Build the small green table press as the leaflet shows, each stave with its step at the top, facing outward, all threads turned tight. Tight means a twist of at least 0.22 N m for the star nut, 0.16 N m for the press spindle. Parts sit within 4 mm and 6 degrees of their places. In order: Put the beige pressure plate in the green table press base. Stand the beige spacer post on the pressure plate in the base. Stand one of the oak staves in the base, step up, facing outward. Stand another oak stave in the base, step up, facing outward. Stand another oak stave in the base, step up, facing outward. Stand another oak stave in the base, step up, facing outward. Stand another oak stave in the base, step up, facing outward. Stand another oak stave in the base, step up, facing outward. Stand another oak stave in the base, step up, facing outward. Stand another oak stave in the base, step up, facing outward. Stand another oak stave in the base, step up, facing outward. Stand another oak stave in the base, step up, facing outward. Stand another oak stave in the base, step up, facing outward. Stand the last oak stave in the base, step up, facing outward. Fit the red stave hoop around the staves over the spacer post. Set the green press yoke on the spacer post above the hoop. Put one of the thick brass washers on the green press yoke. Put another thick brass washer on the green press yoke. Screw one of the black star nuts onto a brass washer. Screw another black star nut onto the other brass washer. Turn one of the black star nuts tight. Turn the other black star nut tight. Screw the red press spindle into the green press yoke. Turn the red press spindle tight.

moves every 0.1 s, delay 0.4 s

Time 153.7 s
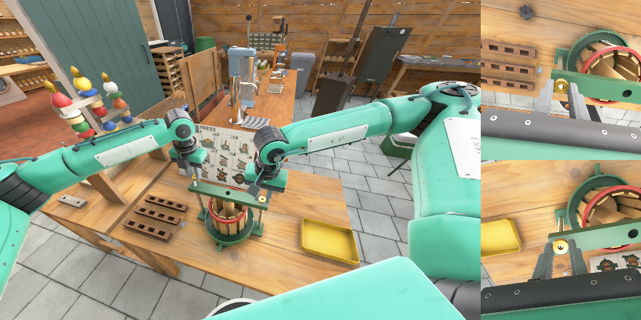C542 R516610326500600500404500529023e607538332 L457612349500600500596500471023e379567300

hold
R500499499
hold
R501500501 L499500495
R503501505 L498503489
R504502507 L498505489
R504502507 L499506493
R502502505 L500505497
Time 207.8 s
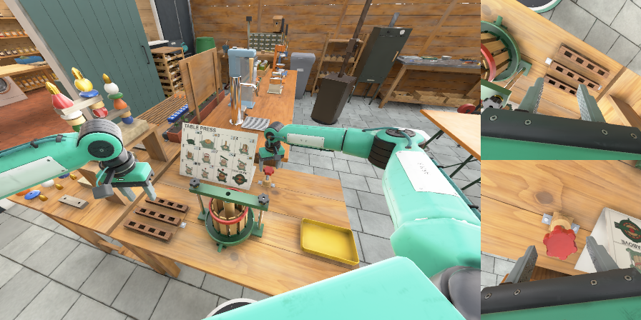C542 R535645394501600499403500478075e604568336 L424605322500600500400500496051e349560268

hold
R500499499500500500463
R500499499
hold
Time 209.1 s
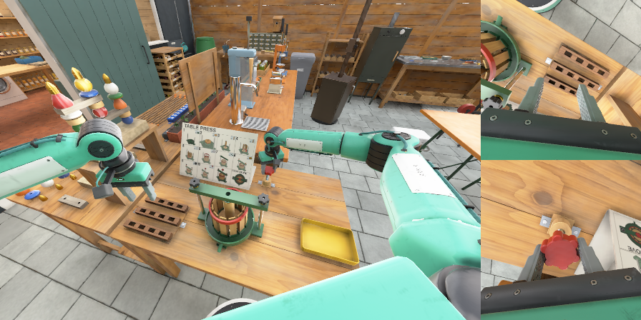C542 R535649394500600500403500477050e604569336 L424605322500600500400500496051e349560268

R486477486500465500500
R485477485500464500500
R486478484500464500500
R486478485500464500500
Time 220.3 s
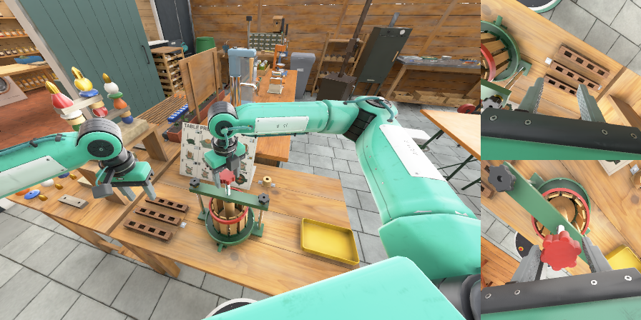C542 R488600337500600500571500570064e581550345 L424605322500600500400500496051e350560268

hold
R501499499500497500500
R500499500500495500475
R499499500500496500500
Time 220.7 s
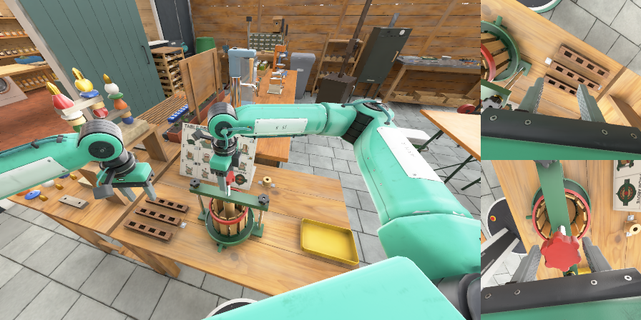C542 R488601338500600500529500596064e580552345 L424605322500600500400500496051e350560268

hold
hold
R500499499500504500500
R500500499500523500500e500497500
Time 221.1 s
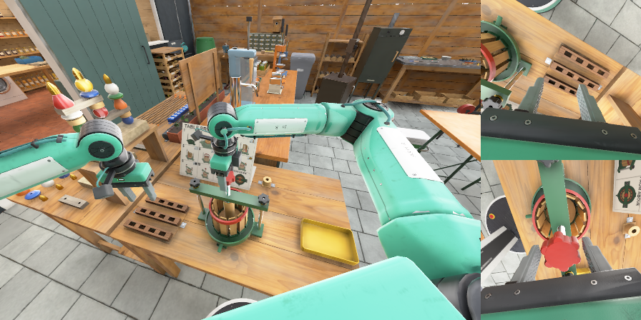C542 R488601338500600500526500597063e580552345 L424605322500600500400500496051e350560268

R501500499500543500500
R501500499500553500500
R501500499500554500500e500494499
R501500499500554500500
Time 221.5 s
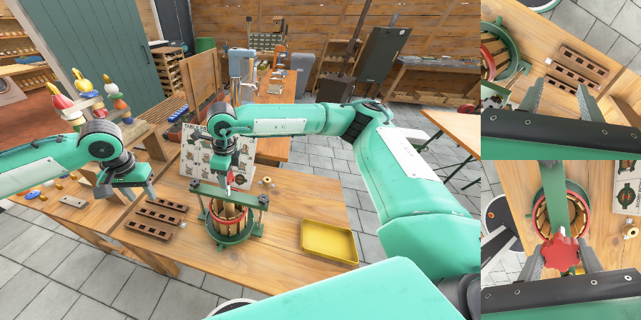C542 R488601338500600500526500597050e580552345 L424605322500600500400500496051e350560268

R501500499500555500500
R500500499500555500500
R500500499500555500500
R500500499500555500500e499493499
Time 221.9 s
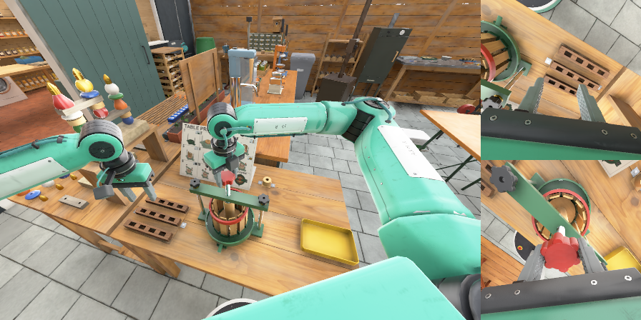C542 R488601338500600500583500556050e580549345 L424605322500600500400500496051e350560268

R500500499500555499500
R500500499500554499500
R500500499500554499500
R500500499500555499500
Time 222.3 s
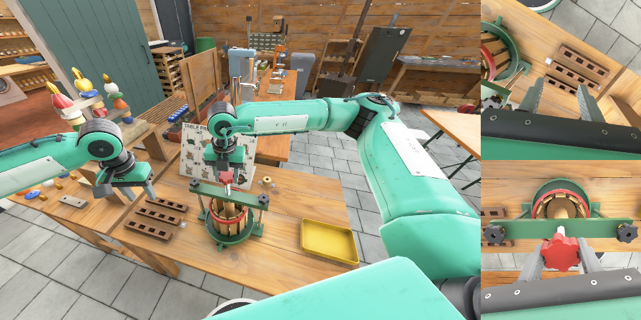C542 R488600338499600500598500478050e580547345 L424604322500600500400500496051e349560268

R500500499500555499500
R500500499500555499500e498493500
R500500499500555500500
R500500499500554500500
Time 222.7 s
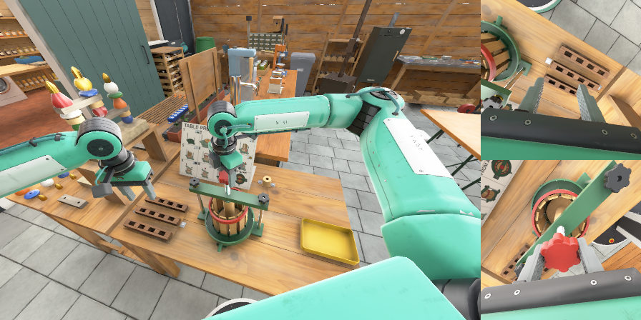C542 R488600338499600500551500414050e580544344 L424604322500600500400500496051e349559268

R500500499500554500500e498493499
R500500499500555500500
R500500500500555500500
R500500500500555500500
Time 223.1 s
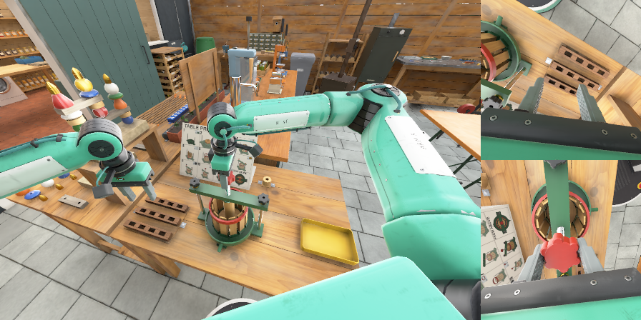C542 R488601338500600500472500404050e580542344 L424605322500600500400500496051e349560268

R500500500500555500500e498490498
R500500500500555500500
R501500500500554499500
R501500500500554500500
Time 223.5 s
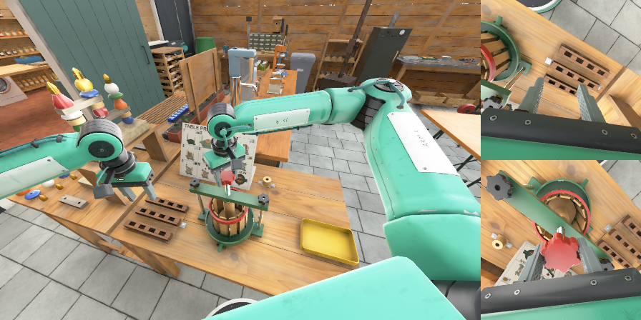C542 R488601338500600500411500454050e580539343 L424605322500600500400500496051e350560268

R501500500500552500500
R501500500500539499500
R501500500500524500514
R501500500500511500500
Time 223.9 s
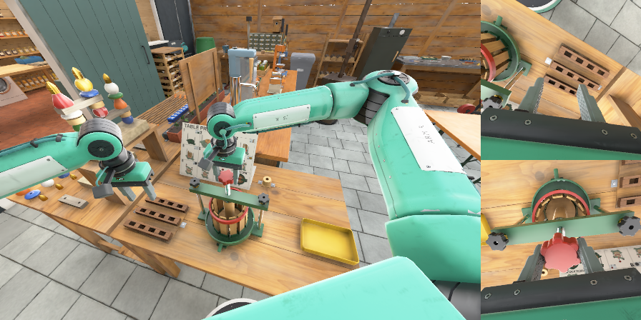C542 R487601338500600500405500533050e580535343 L424604322500600500400500496051e350560268

R501499499
hold
R501498498500496500500
R501499499500477500500
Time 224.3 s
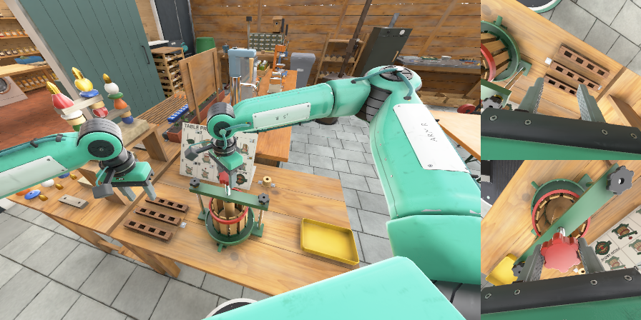C542 R487601338500600500439500579062e580533342 L424604322500600500400500496051e350560268

R501500499500456500500e499506502
R501500499500446500500
R501499499500445500500
R501499499500444500500
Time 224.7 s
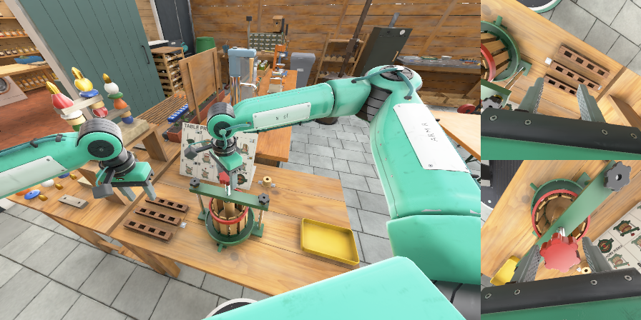C542 R488601338500600500440500580064e580533342 L424604322500600500400500496051e350560268

R501499500500444500500
R501500499500444500500e500509502
R501500499500444500500
R500499499500444501500
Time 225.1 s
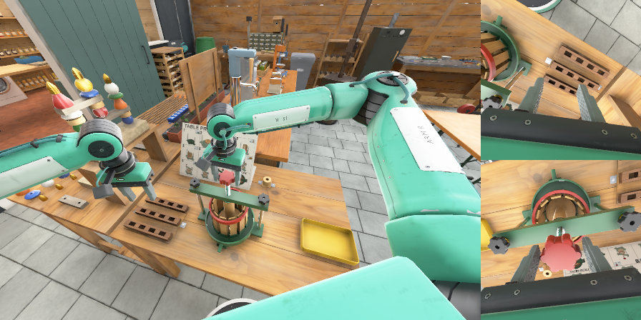C542 R488601338500600500402500520064e580536343 L424605322500600500400500496051e350560268

R501499499500444501500e500507501
R501499499500444500500
R501499499500445500500
R500500499500445500500
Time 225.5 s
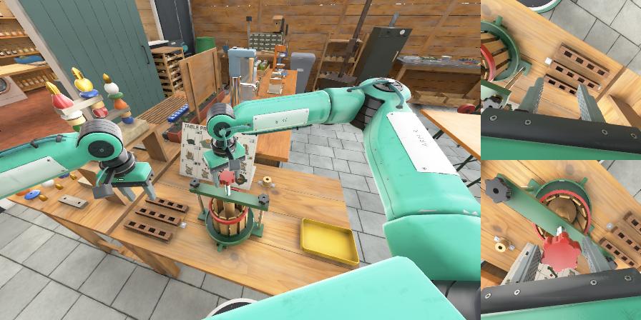C542 R488601338501600500420501441064e580540343 L424605322500600500400500496051e350560268

R501500499500444500500
R501499499500444500500e500506501
R501499499500444500500
R501499499500444500500
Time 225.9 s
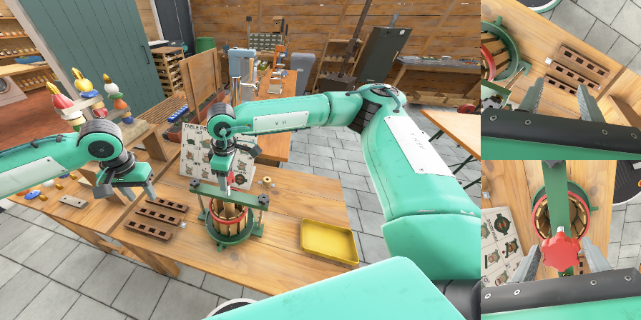C542 R488601338500600500489500401064e580543344 L424605322500600500400500496051e350560268

R501499499499444500500e500507501
R501499499499444500500
R500500499500444500500
R500500499500444501500e499503500
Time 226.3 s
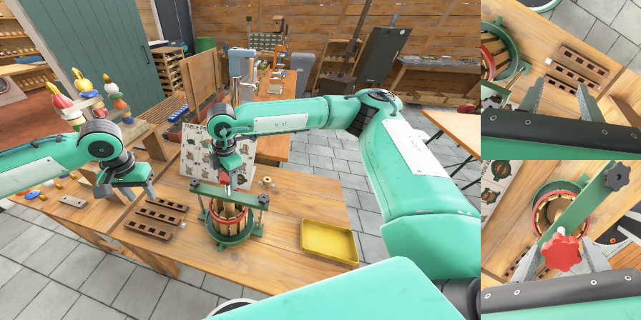C542 R488601338500600501566500425064e580545344 L424605322500600500400500496051e350560268

R501499499500444501500
R501498499500445500500
R501499498500445500500
R501500499500444500500
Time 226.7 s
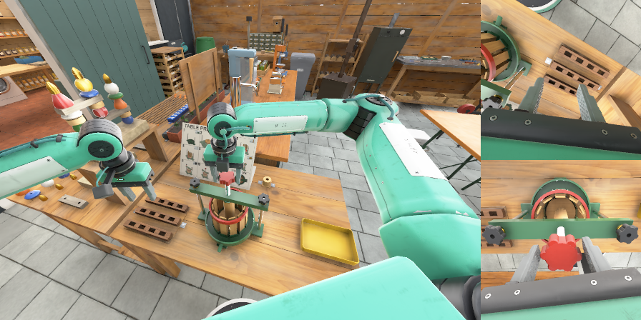C542 R488601338500600500600500499064e580548345 L424605322500600500400500496051e350560268

R501500499500448500500e499505501
R501499499500467500500
hold
R501500499500498500500
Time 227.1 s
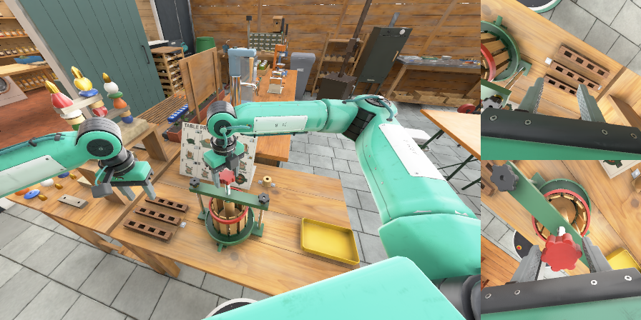C542 R488600338500600500568500573064e580549345 L424604322500600500400500496051e350559268

hold
hold
R500499499501504500500
R499499500501506500475
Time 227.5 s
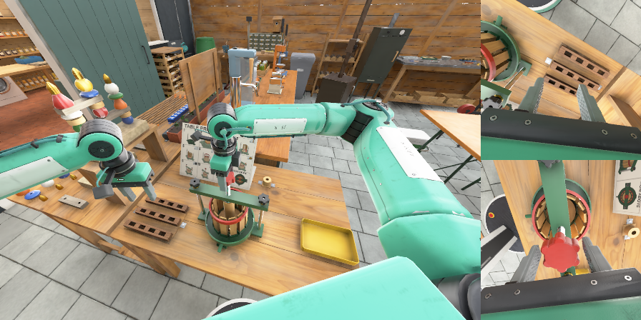C542 R488601338500600499525501597064e580551345 L424605322500600500400500496051e350560268

R499499499500505500500
R500499499
hold
R501499499500503500500
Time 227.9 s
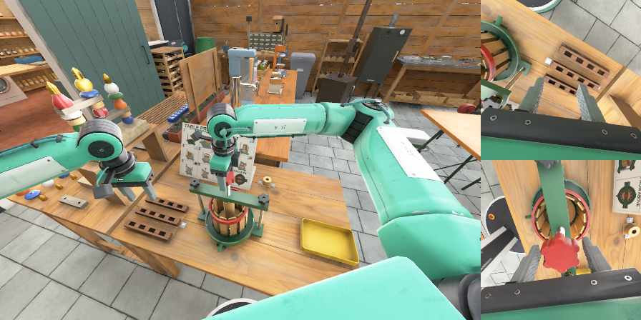C542 R487601338500600500528500596064e580551345 L424605322500600500400500496051e350560268

R501499499500522500500
R501499499500543500500
R501499499500552500500e500494499
R501499498500554500500
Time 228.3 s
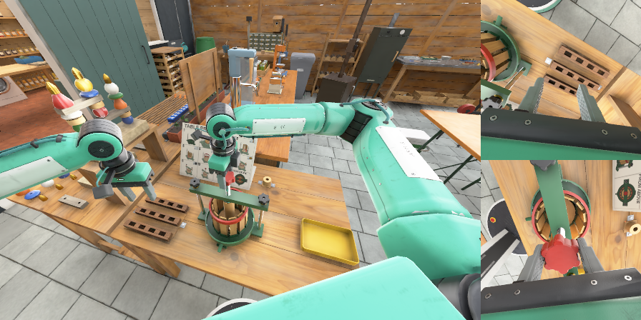C542 R487601338500600500531500595050e579551345 L424605322500600500400500496051e350560268

R500499498500554500500
R500499498500554500500
R500499497500554500500
R499499497500554500500e499494500
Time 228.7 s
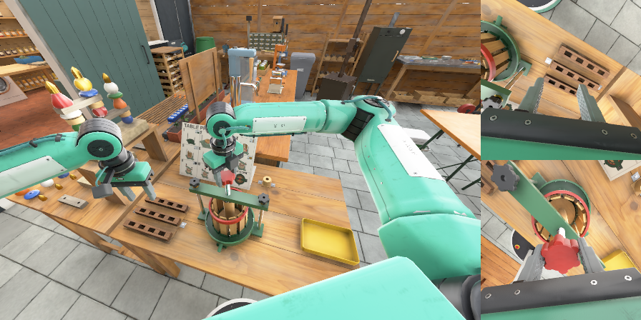C542 R487600338500600500580500560050e580549345 L424604322500600500400500496051e349559268

R499499497500554500500
R498499497500554500500
R498499498500554500500
R497499498500554500500e497495500
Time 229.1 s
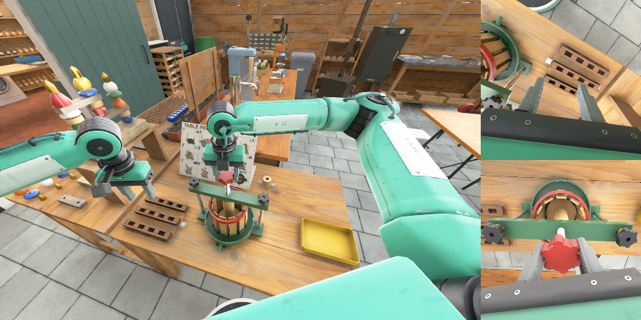C542 R488600338500600500599500483050e580547344 L424604322500600500400500496051e349559268

R497499498500554499500
R496499499500554499500
R496499499500554500500e497494500
R496499500500554500500e497491499
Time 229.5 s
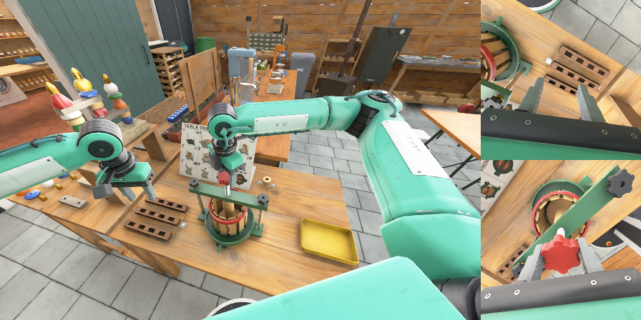C542 R488601338500600500556500417050e580546344 L424605322500600500400500496051e349560268

R496499501501554500500
R496499501501554500500
R497499502501554500500
R497499502501554500500
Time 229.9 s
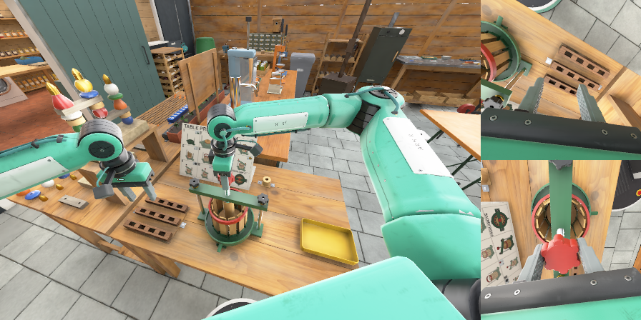C542 R488602338500600500479500402050e579544344 L424605322500600500400500496051e349560268

R497499502501554500500
R498499502501554500500e497489498
R498499503501555500500
R499499503501555499500
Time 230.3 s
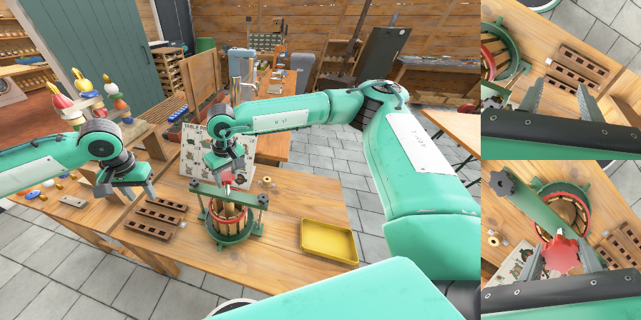C542 R487602338500600499415500447050e579540344 L424604323500600500400500496051e349560269

R499499503501554499500
R500499502501551499500
R500499502500539499500
R501499502500524499514
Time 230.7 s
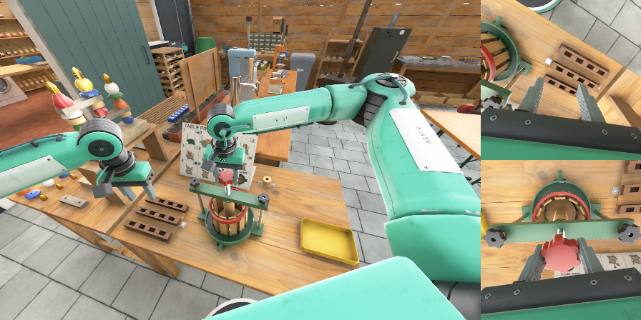C542 R487601338500600499403500525050e580536343 L424604323500600500400500496051e349560269

R501499502500511500500
hold
hold
R501499498500496499500
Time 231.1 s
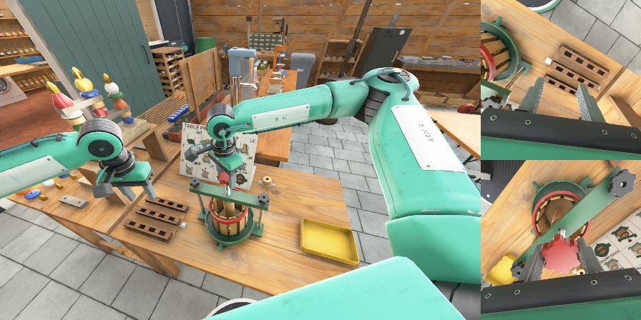C542 R487602338500600500438500578050e579534343 L424604322500600500400500496051e350560268

R501499498500477500500
R501499498500456500500e500506502
R501500499500447500500
R500500499500445500500
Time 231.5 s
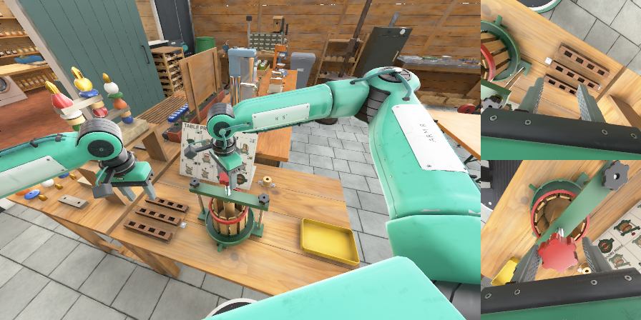C542 R487601338500600500442500581064e579533342 L424604322500600500400500496051e350560268

R501500500500445500500
R501499499500445501500e501507501
R501499499500445501500
R501499499500444500500
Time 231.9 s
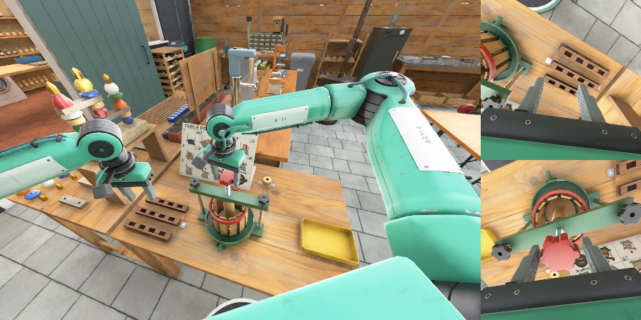C542 R487602338500600500405500532064e579536343 L424605322500600500400500496051e350560268

R501499499500444500500
R500499499500445501500
R501499499500445500500e500505501
R501500499500445500500
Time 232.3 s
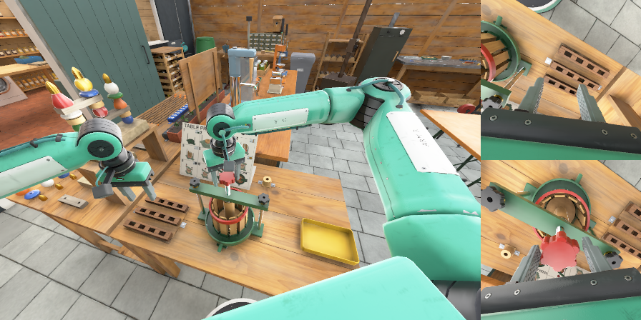C542 R487602338500600500412500452064e580539343 L424604322500600500400500496051e350560268

R501499499500445500500
R501499499500445501500
R501499499500445501500e500507501
R501500499500445500500
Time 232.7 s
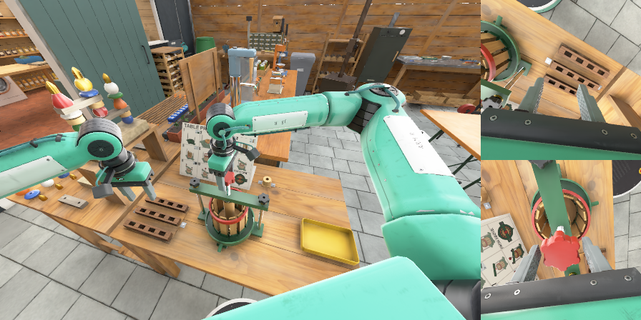C542 R487601338501600500476500403064e580542344 L424604322500600500400500496051e350560268

R500500499500444500500
R500499499500444500500
R501499499500445500500e499503500
R501499499500445500500
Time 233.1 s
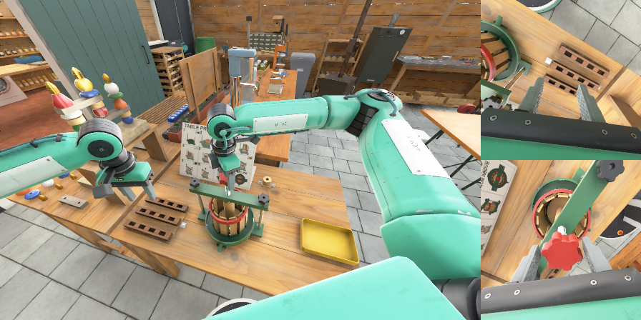C542 R487602338500600500555500416064e580545344 L424605322500600500400500496051e350560268

R501499499500445500500
R501499499500445500500
R501500499500445500500e499505501
R501499499500445500500
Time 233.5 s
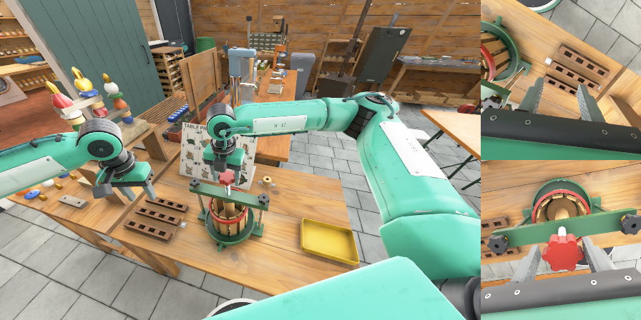C542 R487601338500600500599500483064e580547345 L424604322500600500400500496051e350559268

R501499499500445500500
R501500498500448500500
R500499499500467500500
R500499499
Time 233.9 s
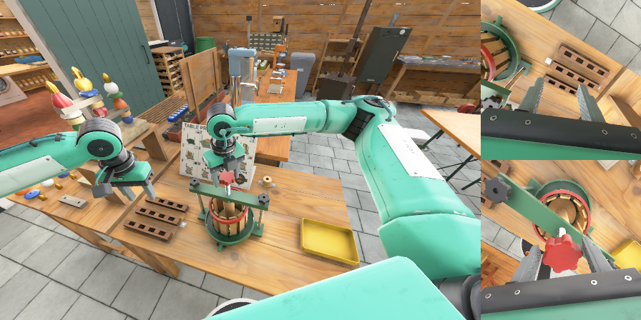C542 R487601338500600500579500561064e580550345 L424604322500600500400500496051e350560268

hold
hold
R501499499500500500475
hold
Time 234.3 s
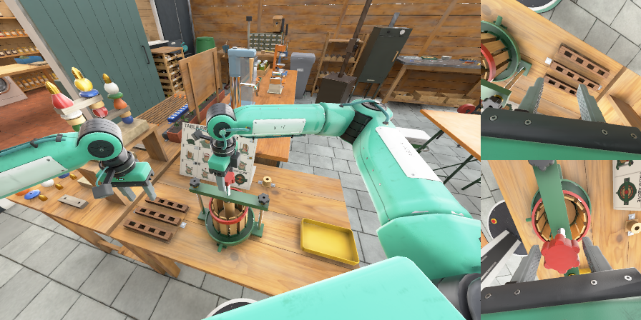C542 R487602338500600500531500595064e580552345 L424605322500600500400500496051e350560268

hold
hold
R502499498500512500500
R502500498500533500500e501494499
R502500498500549500500
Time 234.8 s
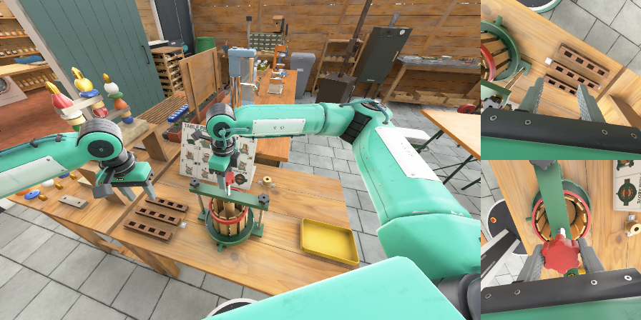C542 R487602338500600500531500595051e579552345 L424605322500600500400500496051e350560268

R502500498500554500500
R501500497500554500500
R501500497500554500500
R500500497500555500500
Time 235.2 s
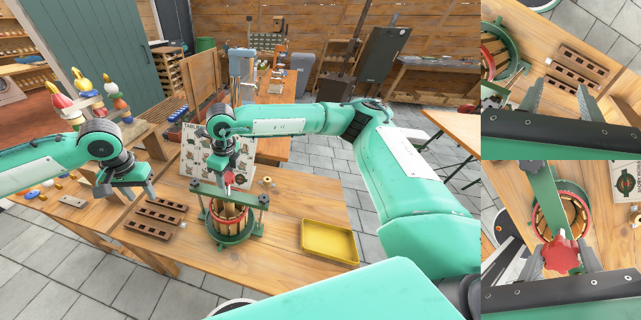C542 R487601338500600500551500586050e580550345 L425604322500600500400500496051e350559268

R499500496500555500500
R499500496500555500500e497493500
R498500497500554500500
R498500497500554500500
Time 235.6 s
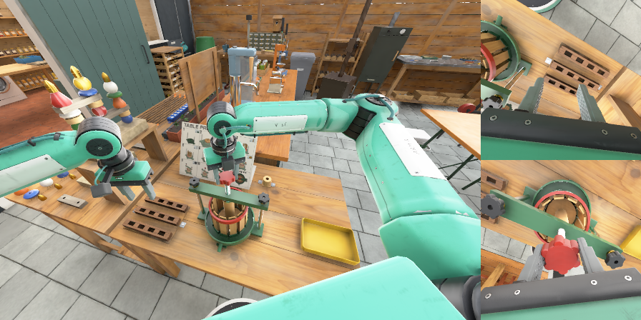C542 R487601338500600500597500524050e580548344 L424604322500600500400500496051e349559268

R497500497500555500500
R496500498500555500500
R496500498500554500500e496493500
R496500499500554500500e496493500
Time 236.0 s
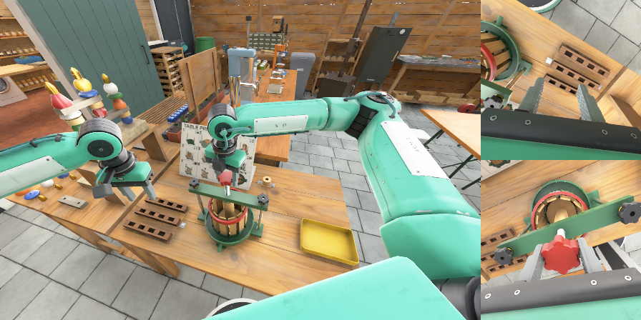C542 R488602338500600500584500446050e580547344 L424604322500600500400500496051e349560268

R495500499500555500500e497494500
R495500500500555500500e497495500
R496500501500555500500e498493499
R497500501501555501500e498494499
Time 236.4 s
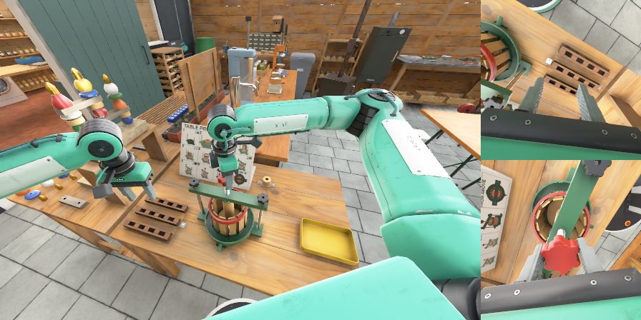C542 R488602338500600500520500402050e580545344 L424604322500600500400500496051e349560268

R497500501501555500500
R497500501501555500500
R497500502501555500500
R498500502501554500500e497492499
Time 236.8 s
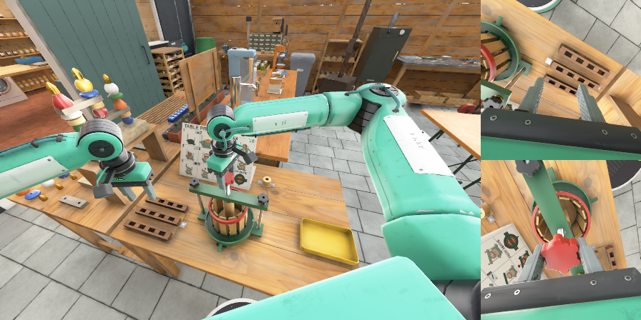C542 R488602338501600499443500418050e579541344 L424604322500600500400500496051e349560268

R498500502501554499500
R499500502501555499500
R499500502501555499500
R500500502501547499500e497490498
